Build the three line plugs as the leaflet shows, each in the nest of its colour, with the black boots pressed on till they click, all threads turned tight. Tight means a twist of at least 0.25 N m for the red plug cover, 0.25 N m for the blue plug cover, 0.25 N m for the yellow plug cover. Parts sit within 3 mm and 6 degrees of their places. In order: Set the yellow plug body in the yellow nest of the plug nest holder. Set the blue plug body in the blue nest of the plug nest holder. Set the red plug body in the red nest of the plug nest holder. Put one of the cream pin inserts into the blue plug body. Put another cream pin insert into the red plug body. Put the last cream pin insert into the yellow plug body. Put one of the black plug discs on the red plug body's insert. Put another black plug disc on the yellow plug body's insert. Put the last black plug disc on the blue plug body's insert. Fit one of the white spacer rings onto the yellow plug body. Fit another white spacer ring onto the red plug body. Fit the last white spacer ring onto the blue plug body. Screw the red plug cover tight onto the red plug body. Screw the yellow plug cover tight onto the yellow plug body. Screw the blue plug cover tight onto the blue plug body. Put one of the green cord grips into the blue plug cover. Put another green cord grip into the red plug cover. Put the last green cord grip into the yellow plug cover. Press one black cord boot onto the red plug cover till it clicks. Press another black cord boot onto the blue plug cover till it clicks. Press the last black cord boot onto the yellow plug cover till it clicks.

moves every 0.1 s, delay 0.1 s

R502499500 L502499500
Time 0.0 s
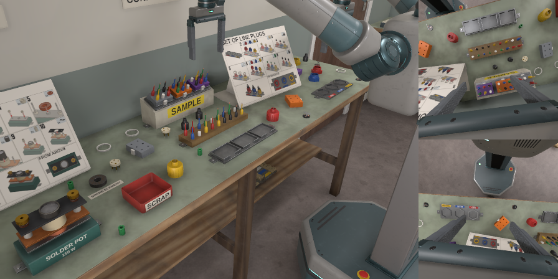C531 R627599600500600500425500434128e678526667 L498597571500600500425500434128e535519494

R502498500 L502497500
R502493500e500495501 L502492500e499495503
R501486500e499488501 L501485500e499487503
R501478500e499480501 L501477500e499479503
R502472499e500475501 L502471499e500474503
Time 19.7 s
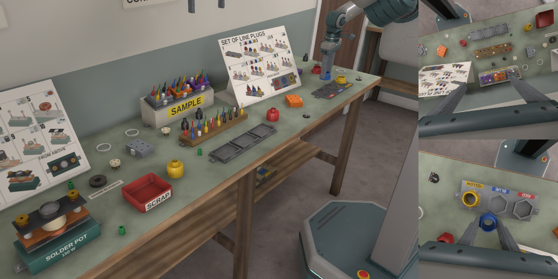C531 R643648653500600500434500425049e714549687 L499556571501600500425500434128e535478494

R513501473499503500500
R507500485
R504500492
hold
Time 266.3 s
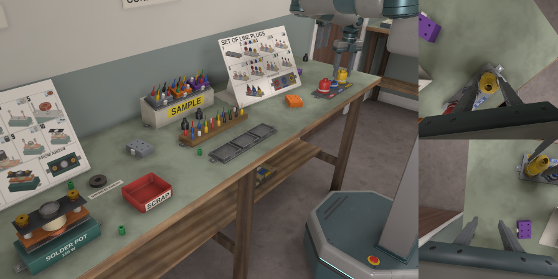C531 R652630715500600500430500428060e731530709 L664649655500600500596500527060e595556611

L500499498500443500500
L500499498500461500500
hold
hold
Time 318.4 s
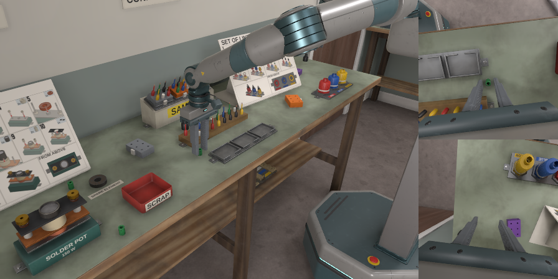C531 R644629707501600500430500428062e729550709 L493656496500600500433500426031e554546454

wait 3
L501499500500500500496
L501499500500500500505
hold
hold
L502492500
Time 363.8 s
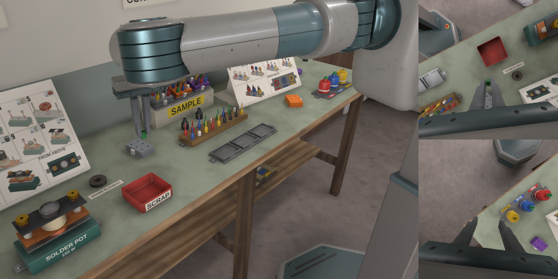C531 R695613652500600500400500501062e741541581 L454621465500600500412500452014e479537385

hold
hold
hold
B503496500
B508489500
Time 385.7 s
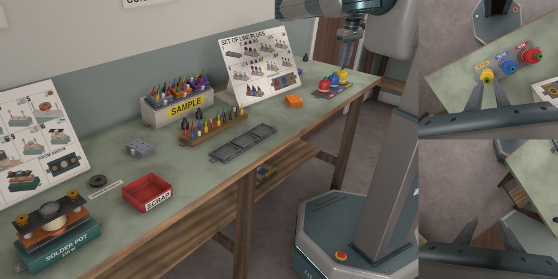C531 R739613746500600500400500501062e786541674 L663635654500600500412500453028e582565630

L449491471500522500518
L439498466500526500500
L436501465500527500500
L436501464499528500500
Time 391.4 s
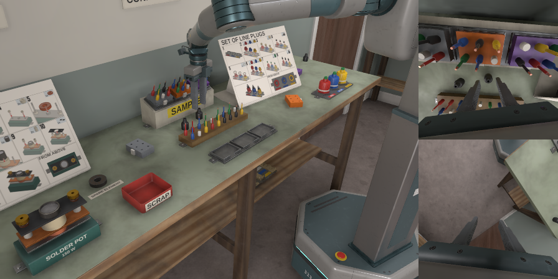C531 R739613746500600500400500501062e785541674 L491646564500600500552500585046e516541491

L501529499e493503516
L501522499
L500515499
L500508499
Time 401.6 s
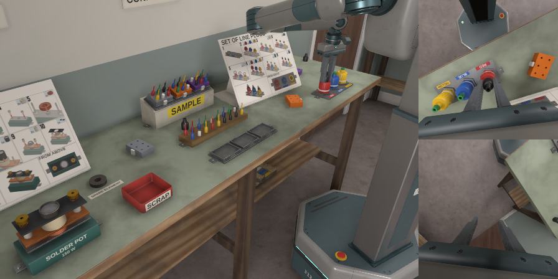C531 R739613746500600500400500501062e786541674 L634643624500600500412500452028e551573609

hold
hold
L500502499
L500501499
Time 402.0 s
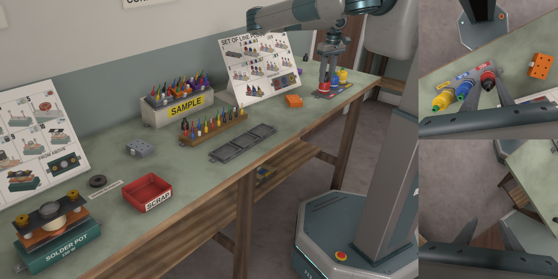C531 R739613746500600500400500501062e786541674 L634643624500600500412500452041e551573609

L500496499
L500488499e500490504
L500476499e499482507
L498465499
L493462497
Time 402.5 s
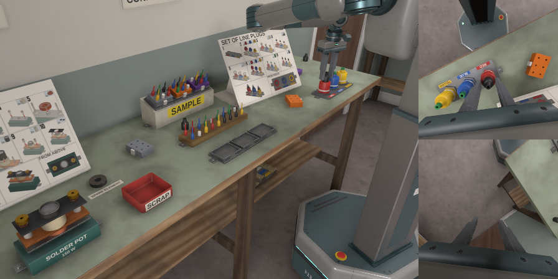C531 R739613746500600500400500501062e786541674 L634639624500600500412500452041e551571610

L484466494
L466478489
L449491485500500500505
L437500481
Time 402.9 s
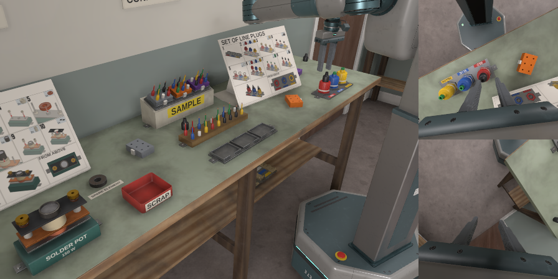C531 R739613746500600500400500501062e786541674 L630629623500600500412500452041e546563609

L432504479
L430506479
L430506479e453487428
L430506479e458484426
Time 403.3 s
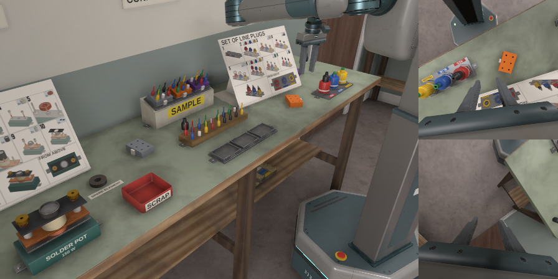C531 R739613746500600500400500501062e786541674 L606630617500600500412500452046e528560590

L430506479
L430506479
L430506479
L430505479
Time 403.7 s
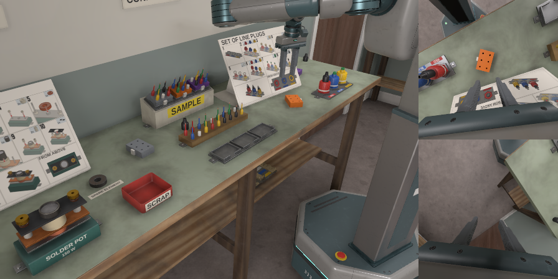C531 R739613746500600500400500501062e786541674 L586632611501600500412500453046e515556565

L430505479
L430505477
L431506475
L433506471e498487437
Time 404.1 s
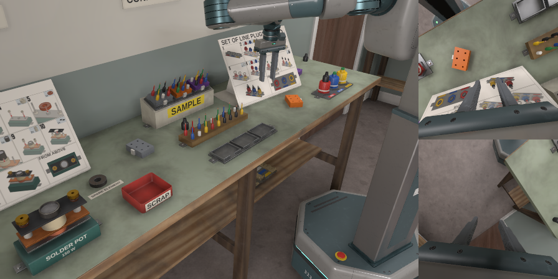C531 R739613746500600500400500501062e786541674 L561634604501600500412500452046e510552541

L435506467e501486439
L438506462e504486439
L440506458e507487441
L442506454
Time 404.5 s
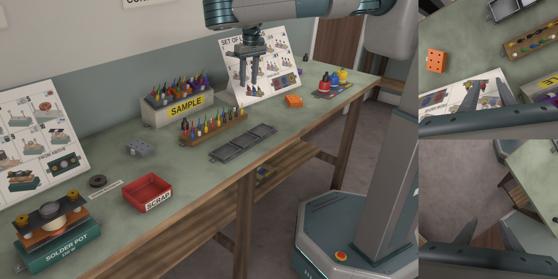C531 R739613746500600500400500501062e786541674 L540637594501600500412501452046e510547519

L444506453
L445505451
L445505451
L445505451
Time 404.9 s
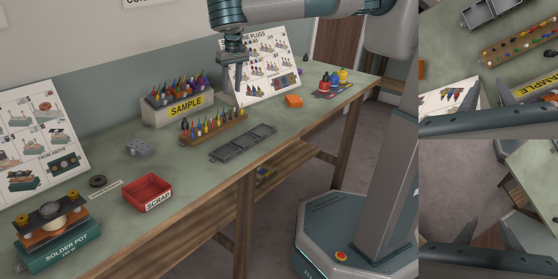C531 R739613746500600500400500501062e786541674 L524638581501600500412501452046e513544501

L445506451
L445506452
L446506451
L446505451
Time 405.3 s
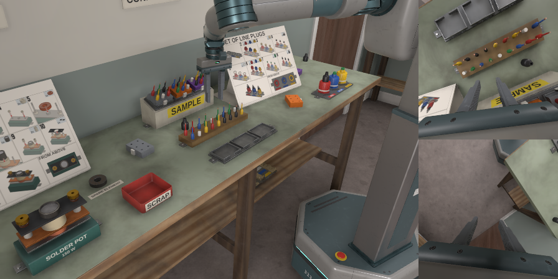C531 R739613746500600500400500501062e785541674 L504641564501600500412501452046e518540488

L446505451
L449505454
L453504458
L463503468
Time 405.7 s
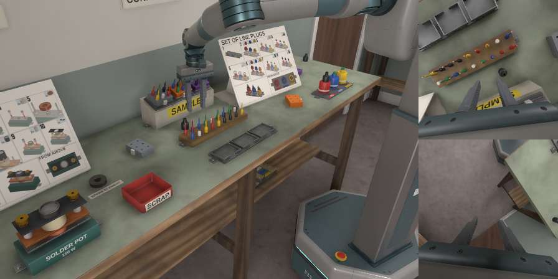C531 R739613746500600500400500501062e785541674 L486643549501600500412501452046e521538481

L474502476
hold
L494499493
hold
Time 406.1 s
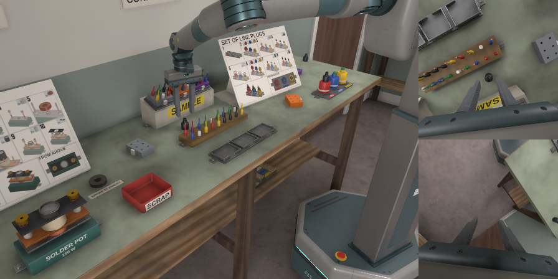C531 R739613746500600500400500501062e785541674 L478644542500600500412500452046e522538479

L500499499
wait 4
L501499500
L502499500
hold
L501499500
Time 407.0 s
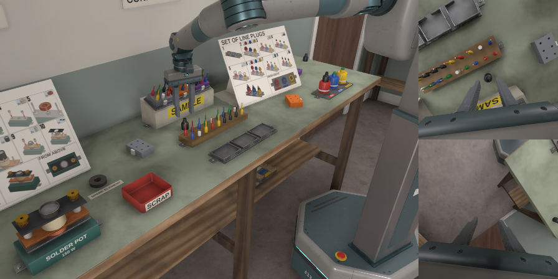C531 R739613746500600500400500501062e785541674 L478644541500600500412500452046e522538479

hold
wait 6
L501504499
L501509499
L501519499
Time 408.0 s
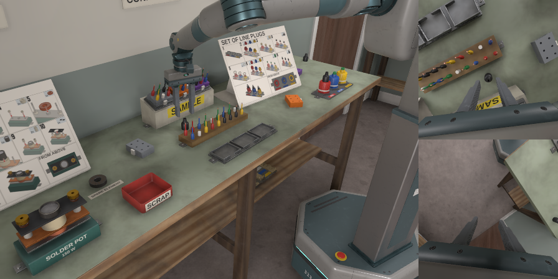C531 R739613746500600500400500501062e785541674 L478644542500600500412500452046e522538480

L500527499
L500531499
L500529500
L501523499
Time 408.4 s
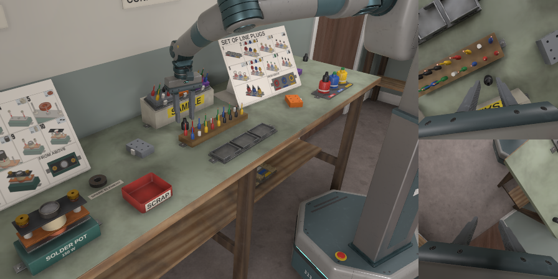C531 R739613746500600500400500501062e785541674 L478652542500600500412500452046e520539483

L501516499
hold
hold
L500500500
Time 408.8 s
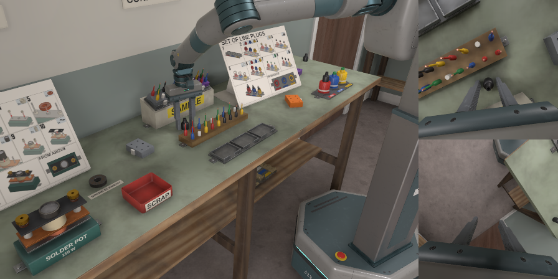C531 R739613746500600500400500501062e785541674 L478658541500600500412500452046e519541485

hold
L500499500500500500474
hold
hold
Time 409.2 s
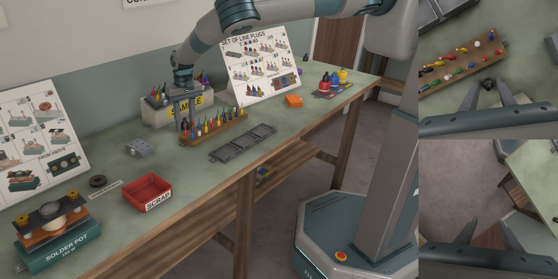C531 R739613746500600500400500501062e785541674 L478659542500600500412500452045e519541486

hold
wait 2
L501493499
L501484499
L501469500
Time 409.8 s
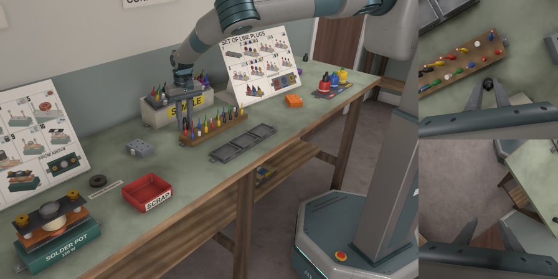C531 R739613746500600500400500501062e785541674 L478658542500600500412500452028e519541485

R501499499 L504457502
L516455511
Re497500501 L530461521e506496489
L543474532
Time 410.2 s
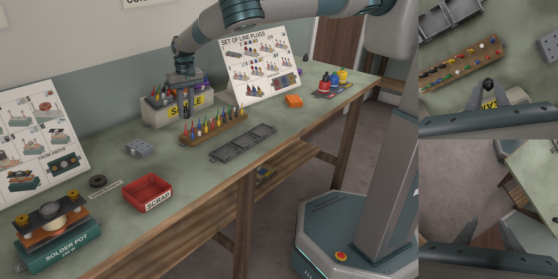C531 R739613746500600500400500501062e785541674 L479647543500600500412500452028e521538481

L551485539
L556492543
L558495544
L559496545
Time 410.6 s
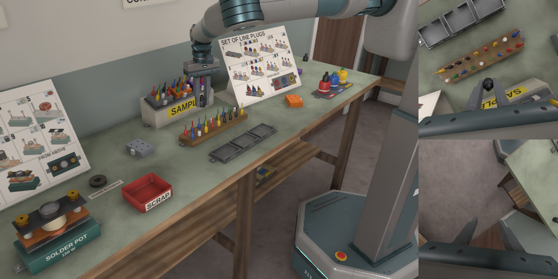C531 R739613746500600500400500501062e785541675 L494640554500600500412499452028e521538481

L559497545
L559497545e484510536
L559496545e483509542
L558496545
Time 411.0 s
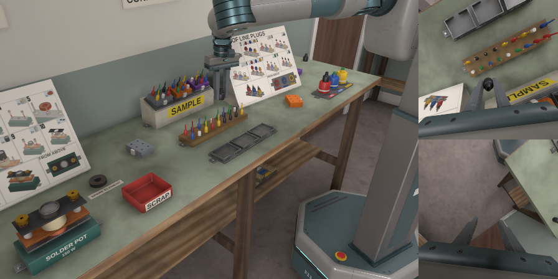C531 R739613746500600500400500501062e785541674 L513640569500600499412499452028e517541490

L558496544
L558497544
L559497545
L559497545
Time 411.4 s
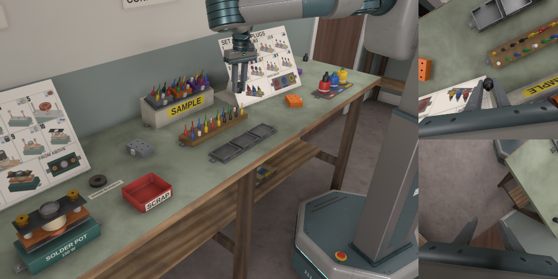C531 R739613746500600500400500501062e785540674 L534638585500600499412499452028e512545505

L559496544e493514571
L558496544e497513575
L558496545e500511577
L558497544
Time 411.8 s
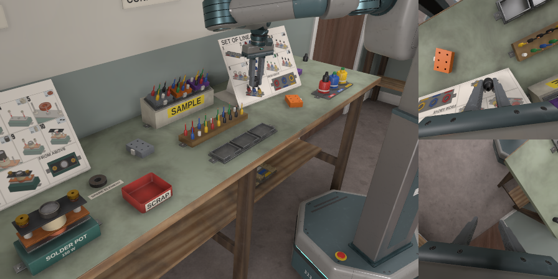C531 R739613746500600500400500501062e785540674 L550638598500600499412500452028e509550527

L559497544
L559496544
L560496543
L561496540501500500500
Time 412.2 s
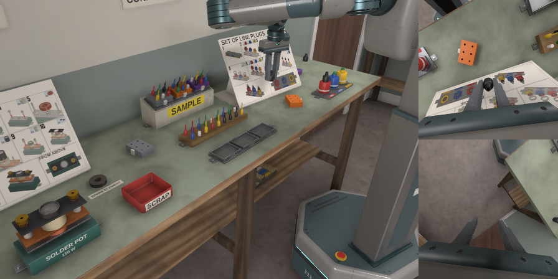C531 R739613746500600500400500501062e786540674 L572637615500600499412500452028e512554552

L563497537e530511575
L565497531
L568497527
L569496521
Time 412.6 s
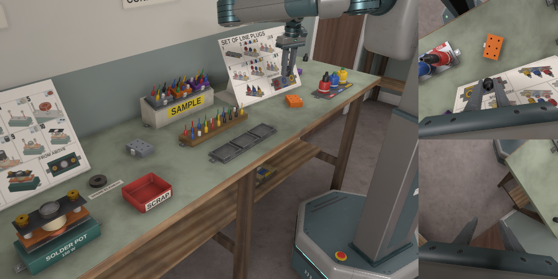C531 R739613746500600500400500501062e786540674 L592636627499600500412499452028e521558577

L571496517
L572496514e549510560
L572497514e553508558
L572497513
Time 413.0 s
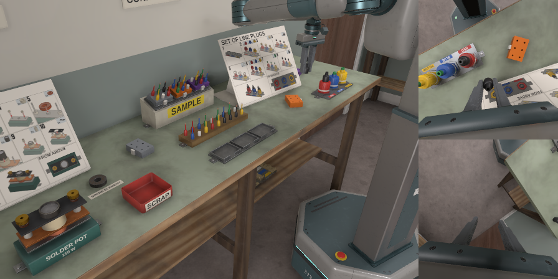C531 R739613746500600500400500501062e786540674 L615635633499600500412499452028e535562598

L571497513
L568497512
L562496511
L549497508
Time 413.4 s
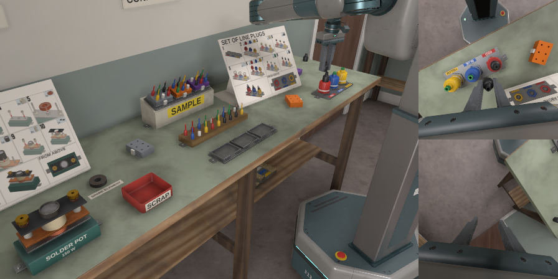C531 R739613746500600500400500501062e786540674 L635634637499600499412499452028e554565615

L535497505
L519498502
hold
L503499499
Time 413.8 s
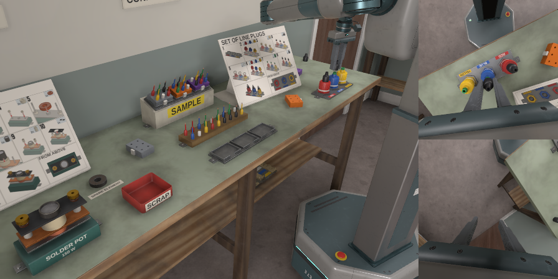C531 R739613746500600500400500501062e786540674 L649634639500600500412500452028e566566622

hold
hold
hold
hold
hold
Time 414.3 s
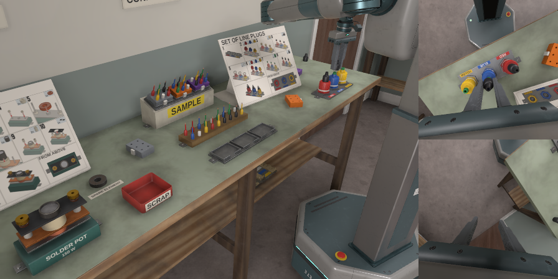C531 R739613746500600500400500501062e786540674 L650634640500600500412500452028e566566622

L498499498
hold
hold
hold
hold
